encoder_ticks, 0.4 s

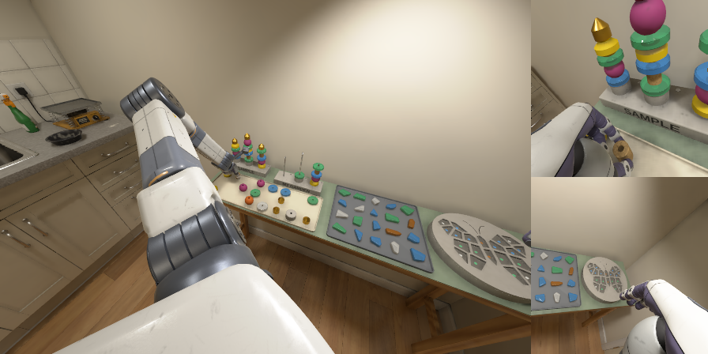R joints 117 15 -78 101 -98 101 -96, 477 31 424, 0 0 -100, 100 0 0, 96, tips 15 -12 123, 21 106 124, 4 106 125, -13 107 122, -28 104 102. L joints 14 108 -75 90 27 -22 152, 285 770 32, 33 0 -94, -1 -100 0, 7, tips 15 -32 124, 16 -64 125, 7 -44 69, -10 -40 62, -21 -40 56. Torso joints 686. Base. Head 63 40. Camera 89 76 608, 35 68 -64, 89 -46 0
3375,2220,1164,3197,931,3199,956,96,15,-12,123,21,106,124,4,106,125,-13,107,122,-28,104,102,2209,3275,1196,3077,2357,1798,3779,7,15,-32,124,16,-64,125,7,-44,69,-10,-40,62,-21,-40,56,686,0,0,2048,2761,2500

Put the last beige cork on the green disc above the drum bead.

3375,2220,1163,3196,931,3199,955,96,15,-12,123,21,106,124,4,106,125,-13,107,122,-28,104,102,2118,3347,1358,3158,2518,1736,3671,0,16,-43,121,17,-53,122,7,-44,66,-10,-40,58,-21,-40,53,686,0,0,2048,2760,2500
